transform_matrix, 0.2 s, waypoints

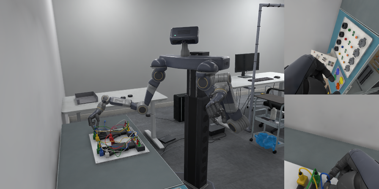R 548 -419 843, 18 48 -86, 94 -34 0, 0, tips 15 36 124, 16 56 126, 6 43 74, -9 40 66, -21 39 59. L 321 447 1075, 20 61 -77, -95 31 0, 11, tips 15 -28 124, 15 -66 126, 6 -43 74, -10 -40 66, -22 -39 60. Base. Camera 1158 919 1451, -61 -76 -25, -77 63 -4
right matrix: 0.292 0.940 0.176 0.548 0.808 -0.341 0.480 -0.419 0.511 0.002 -0.859 0.843; gripper: 0.000; thumb: 0.015 0.036 0.124; index: 0.016 0.056 0.126; middle: 0.006 0.043 0.074; ring: -0.009 0.040 0.066; little: -0.021 0.039 0.059
left matrix: -0.236 -0.951 0.201 0.321 -0.729 0.310 0.611 0.447 -0.643 -0.003 -0.766 1.075; gripper: 0.011; thumb: 0.015 -0.028 0.124; index: 0.015 -0.066 0.126; middle: 0.006 -0.043 0.074; ring: -0.010 -0.040 0.066; little: -0.022 -0.039 0.060
base: 0.000 0.000 0.000

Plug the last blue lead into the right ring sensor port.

right matrix: 0.292 0.940 0.175 0.548 0.808 -0.340 0.481 -0.419 0.512 0.001 -0.859 0.843; thumb: 0.015 0.040 0.124; index: 0.017 0.051 0.126; ring: -0.010 0.040 0.066
left matrix: -0.235 -0.951 0.201 0.321 -0.728 0.310 0.611 0.447 -0.644 -0.003 -0.765 1.075; thumb: 0.015 -0.029 0.124; little: -0.021 -0.039 0.059
